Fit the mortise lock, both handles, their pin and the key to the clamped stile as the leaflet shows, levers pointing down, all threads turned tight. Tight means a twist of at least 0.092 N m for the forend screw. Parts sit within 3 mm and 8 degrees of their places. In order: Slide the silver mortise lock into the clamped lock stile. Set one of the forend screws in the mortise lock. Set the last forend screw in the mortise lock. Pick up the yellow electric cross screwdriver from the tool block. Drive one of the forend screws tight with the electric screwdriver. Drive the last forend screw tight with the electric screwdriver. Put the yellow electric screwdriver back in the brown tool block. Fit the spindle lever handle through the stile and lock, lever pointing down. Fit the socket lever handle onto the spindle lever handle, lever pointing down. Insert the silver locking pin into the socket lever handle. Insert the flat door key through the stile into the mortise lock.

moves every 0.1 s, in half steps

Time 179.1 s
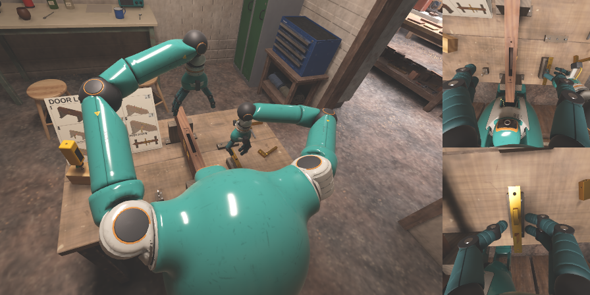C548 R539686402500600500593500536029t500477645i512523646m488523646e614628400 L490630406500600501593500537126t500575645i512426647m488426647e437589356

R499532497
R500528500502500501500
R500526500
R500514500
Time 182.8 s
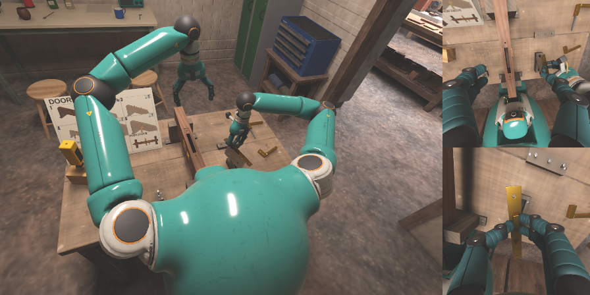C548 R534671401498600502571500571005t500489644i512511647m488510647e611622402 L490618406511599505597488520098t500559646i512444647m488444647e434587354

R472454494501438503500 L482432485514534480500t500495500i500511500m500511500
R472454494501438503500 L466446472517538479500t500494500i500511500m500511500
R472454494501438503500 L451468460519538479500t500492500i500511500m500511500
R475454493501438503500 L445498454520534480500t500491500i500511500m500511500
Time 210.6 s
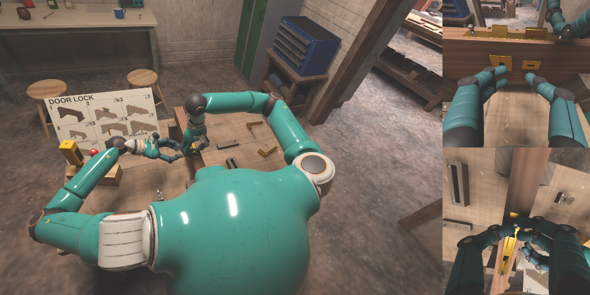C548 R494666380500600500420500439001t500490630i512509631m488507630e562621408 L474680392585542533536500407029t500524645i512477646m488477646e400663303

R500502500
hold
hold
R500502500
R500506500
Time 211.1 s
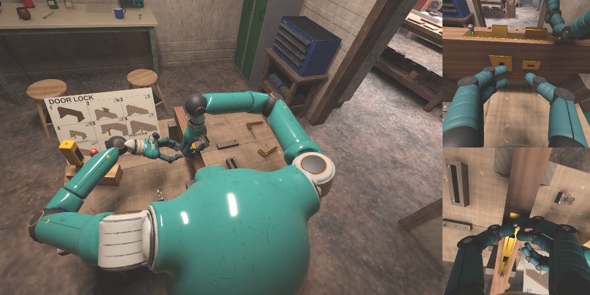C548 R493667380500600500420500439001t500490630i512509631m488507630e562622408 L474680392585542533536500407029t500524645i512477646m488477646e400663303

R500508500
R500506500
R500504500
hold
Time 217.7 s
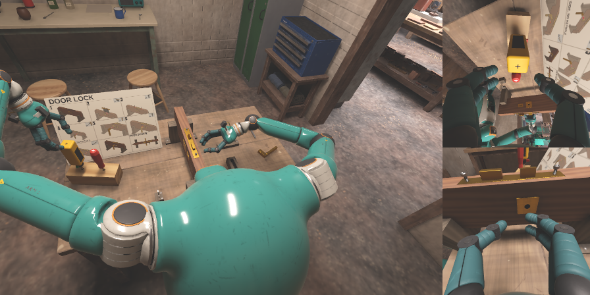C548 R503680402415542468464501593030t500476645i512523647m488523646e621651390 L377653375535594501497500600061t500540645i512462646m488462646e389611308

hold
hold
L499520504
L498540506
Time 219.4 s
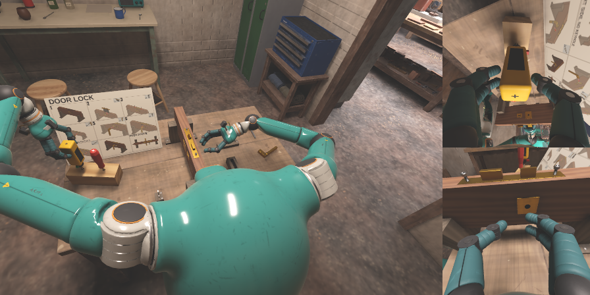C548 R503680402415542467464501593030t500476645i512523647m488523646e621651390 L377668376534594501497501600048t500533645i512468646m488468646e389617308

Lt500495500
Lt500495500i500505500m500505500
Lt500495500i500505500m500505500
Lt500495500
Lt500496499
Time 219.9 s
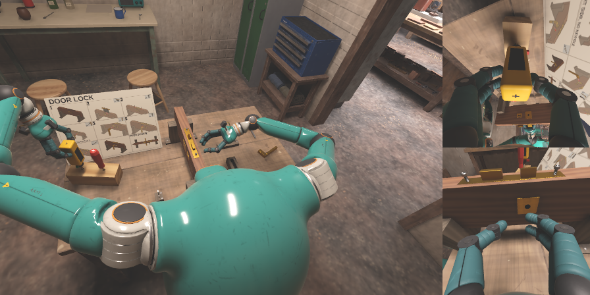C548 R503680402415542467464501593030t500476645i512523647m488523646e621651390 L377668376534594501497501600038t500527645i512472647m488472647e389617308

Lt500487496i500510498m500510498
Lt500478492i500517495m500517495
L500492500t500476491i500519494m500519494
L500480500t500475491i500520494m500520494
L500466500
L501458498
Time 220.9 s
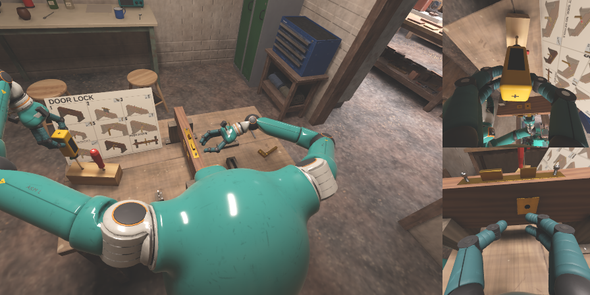C548 R502679402415542467464500593030t500476645i512523647m488523646e621651390 L377654376534594501497500600036t500526645i512473646m488473646e389611309

L500460500
hold
L500496500
hold
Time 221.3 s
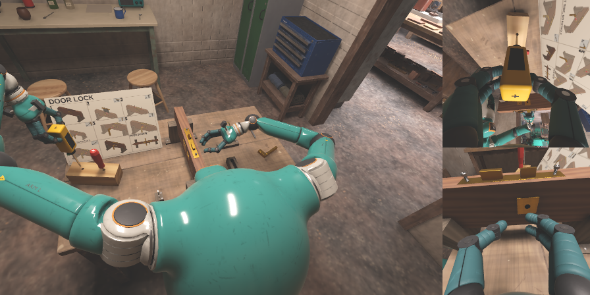C548 R502680402415542467464501593030t500476645i512523647m488523646e621651390 L377648376534594501497501600036t500526645i512473646m488473646e390609310

hold
L509472504502496501500
L519444507502492501500e503472497
L527420508500488500500e507460503
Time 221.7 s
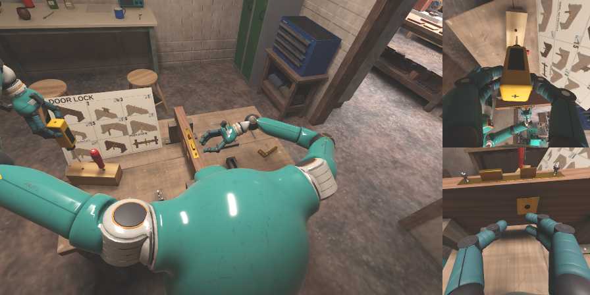C548 R502680402415542467464501593030t500476645i512523647m488523646e621651390 L379640377534594503493500600036t500526645i512473646m488473646e390606310

L533412510497486501500e514452509
L536406512499486502500e515448510
L542410514500484500500e517448506
L555424519500484500500e515456510
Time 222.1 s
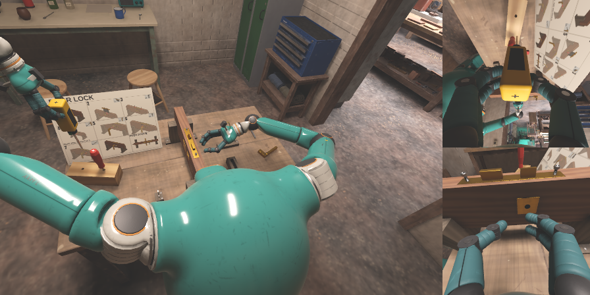C548 R503680402416542467464501593030t500476645i512523647m488523646e621651390 L388621380533594506481500598036t500526645i512473646m488473646e393596311

L566434523499484502500
L579452528499484502500
L589472531500484500500
L592484533501484498500
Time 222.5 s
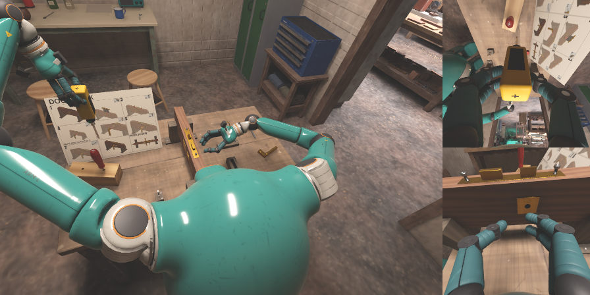C548 R503680402415542467464501593030t500476645i512523647m488523646e621651390 L403613385531595509471500596036t500526645i512473646m488473646e396590314

L592492533500484500500
L594498533500486500500
L594498533501486498500
L594498535501486498500
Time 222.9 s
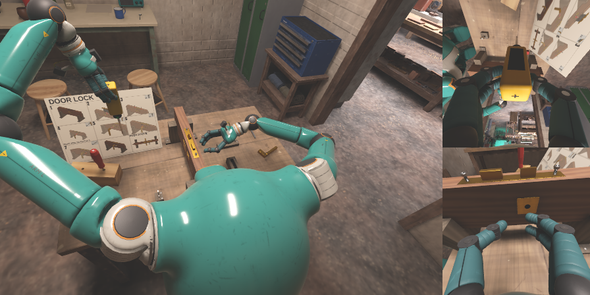C548 R503680402415542467464501593030t500476645i512523647m488523646e621651390 L425612394530595513459500591036t500526645i512473646m488473646e398589318

L594500535500486500500
L594502533500486500500e525486535
L592502533501486498500e528484534
L592504533501486498500
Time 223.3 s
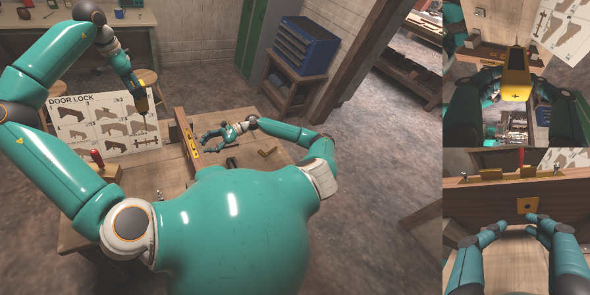C548 R503679402415542467464501593030t500476645i512523647m488523646e621651390 L446613402528595516450500587036t500526645i512473646m488473646e404587326

L592506533501486498500
L592510533501484498500
L592508535502484501500
L592508533502486501500
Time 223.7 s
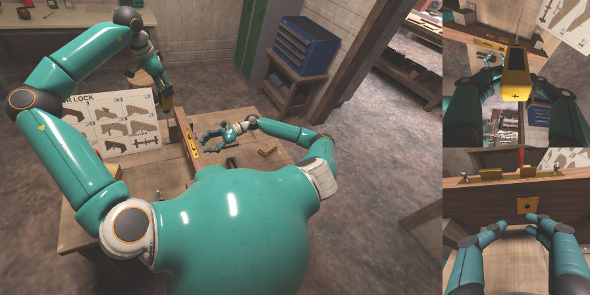C548 R502680402415542467464501593030t500476645i512523647m488523646e621651390 L466615409526594520441500580036t500526645i512473646m488473646e412585336

L591508532501486498500
L577506527501488498500
L556504521501492498500
L530502511
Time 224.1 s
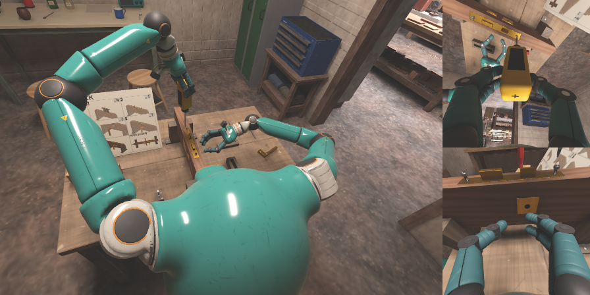C548 R503680402415542467464501593030t500476645i512523647m488523646e621651390 L481617415526594522435500576036t500526645i512473646m488473646e422583344

hold
hold
hold
hold
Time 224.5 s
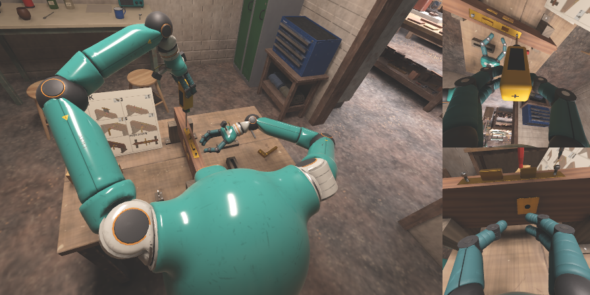C548 R502680402415542467464501593030t500476645i512523647m488523646e621651390 L481617415526594522435500576036t500526645i512473646m488473646e422583345

L501504498502498501500
L501510498503498499500
L499510497
L498508499
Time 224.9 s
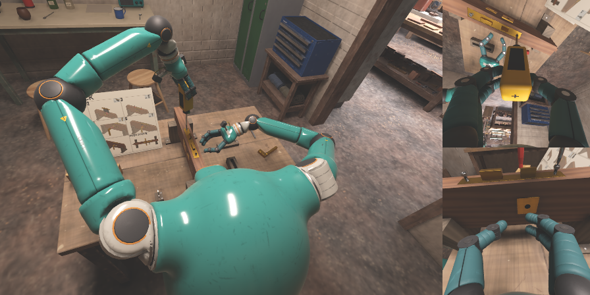C548 R503680402415542467464501593030t500476645i512523647m488523646e621651390 L481619415526594523434500575036t500526645i512473646m488473646e421584344

L500506500
L500508500
L500510500
L500512500
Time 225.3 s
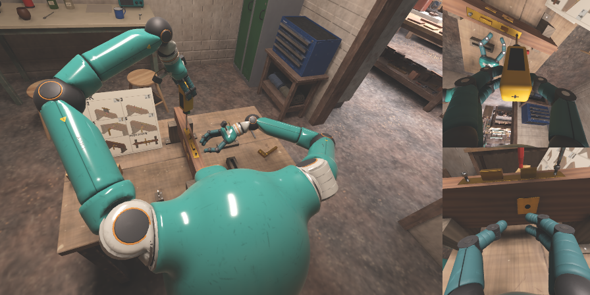C548 R503680402415542467464501593030t500476645i512523647m488523646e621651390 L481619415526593524434499575036t500526645i512473646m488473646e421585344

hold
hold
L497512501
L498514499
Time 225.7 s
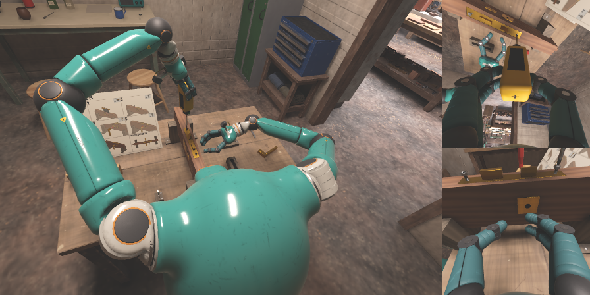C548 R503680402415542467464501593030t500476645i512523647m488523646e621651390 L481619415526593524434500575036t500526645i512473646m488473646e421585344

hold
hold
hold
L499514502
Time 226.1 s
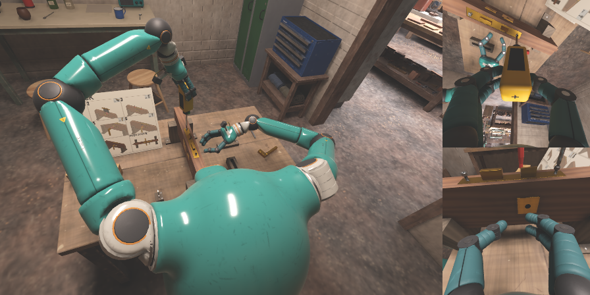C548 R503680402415542467464501593030t500476645i512523647m488523646e621651390 L481620415526593524434499575036t500526645i512473646m488473646e420585344

hold
hold
hold
L500512500
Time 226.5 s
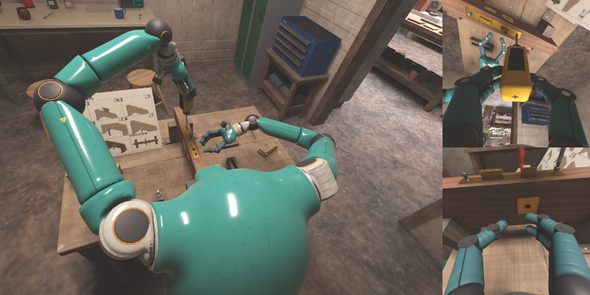C548 R503680402415542467464501593030t500476645i512523647m488523646e621651390 L481620415526593524434500575036t500526645i512473646m488473646e420585344

hold
L498512499
L498514499
hold
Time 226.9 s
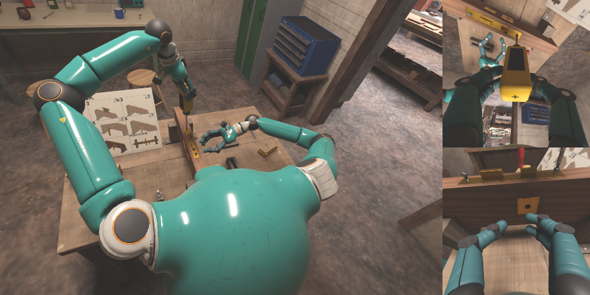C548 R503680402415542467464501593030t500476645i512523647m488523646e621651390 L481620415526593524434499575036t500526645i512473646m488473646e420585344

hold
hold
L499512502
hold
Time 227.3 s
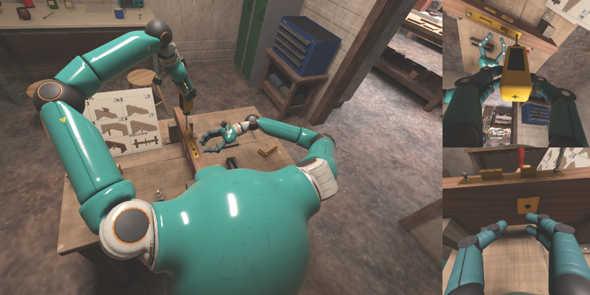C548 R503680402415542467464501593030t500476645i512523647m488523646e621651390 L481621415526593524434499575036t500526645i512473646m488473646e420585344

L500512500
L500512500
hold
L497512501
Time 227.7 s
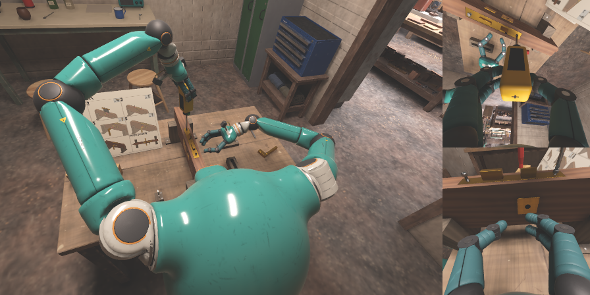C548 R503680402415542467464501593030t500476645i512523647m488523646e621651390 L481621415526593524434499575036t500526645i512473646m488473646e420586344

hold
L500512500
L500512500
hold
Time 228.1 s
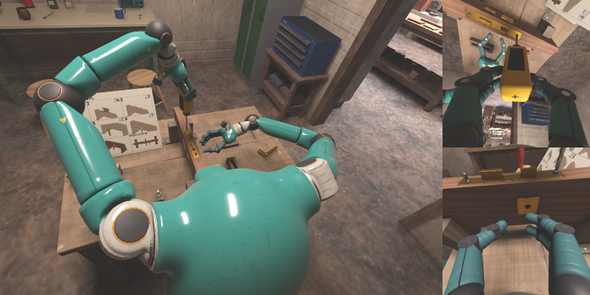C548 R503680402415542467464501593030t500476645i512523647m488523646e621651390 L481621415526593524434499575036t500526645i512473646m488473646e420586344

L500512500
L500512500
hold
L497512501
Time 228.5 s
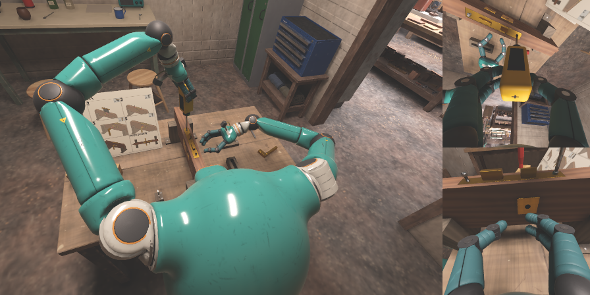C548 R503680402415542467464501593030t500476645i512523647m488523646e621651390 L481621415526593524434499575036t500526645i512473646m488473646e420586344

hold
L500512500
hold
hold
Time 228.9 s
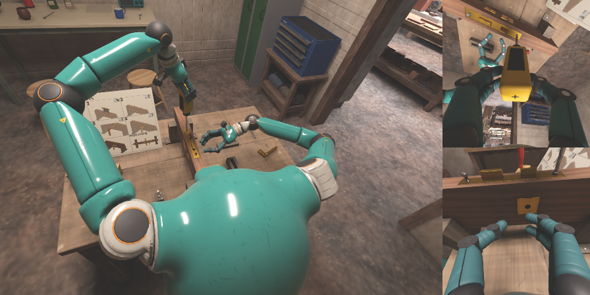C548 R503679402415542467464500593030t500476645i512523647m488523646e621651390 L481621415526593524434499575036t500526645i512473646m488473646e420586344

hold
hold
hold
hold
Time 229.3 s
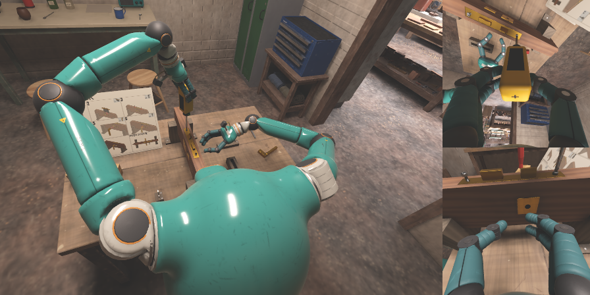C548 R503680402415542467464501593030t500476645i512523647m488523646e621651390 L481621415526593524433500574036t500526645i512472646m488473646e420586344

hold
hold
Lt500477492i500522493
L500510500
L500498500
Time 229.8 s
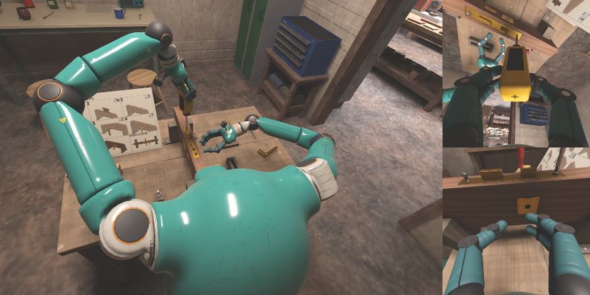C548 R503679402415542467464501593030t500476645i512523647m488523646e621651390 L481621415526593524432500574036t500526645i512472647m488473646e420586344

L500480500499504502500
L504468489
L510458474502502501500
L522460442t500475490i500520494
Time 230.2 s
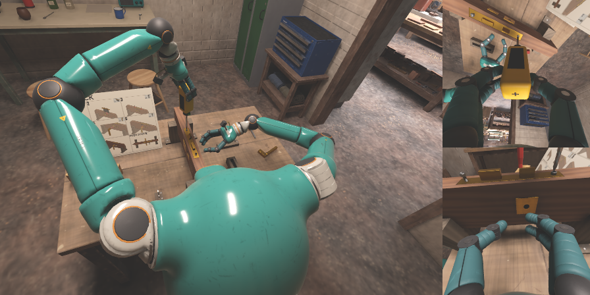C548 R502679402415542468464500593030t500476645i512523647m488523646e621650390 L482617413525594524432499574036t500527646i512473647m488474647e420583343

L532490409
L540510395496504500500
L540506393e480478467
L535504406e487478472
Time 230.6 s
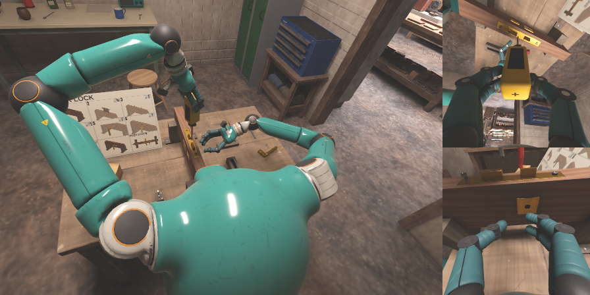C548 R502680402415542467464501593030t500476645i512523647m488523646e621651390 L490616392525594523434499575036t500527645i512473647m488474647e416579336

L528502425e493484480
L517500455e498490489
L506502483
hold
